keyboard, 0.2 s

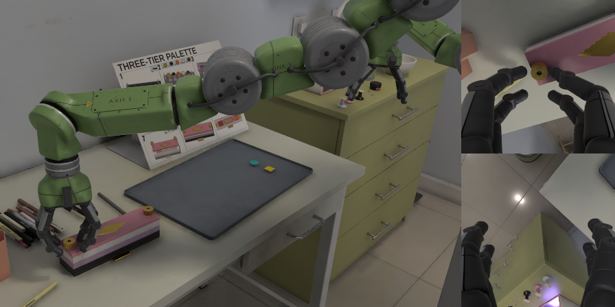R 442 491 1425, 0 100 0, -100 0 -2, 126, tips 18 -74 147, 18 74 147, -18 74 147, -18 -74 147. L -268 621 842, 3 100 -6, 92 0 39, 29, tips 18 23 147, 18 -22 147, -18 -22 147, -18 22 146. Base. Camera 695, 3 44 90, 100 -6 0

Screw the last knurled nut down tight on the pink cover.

L> d6 w5 q25 x1
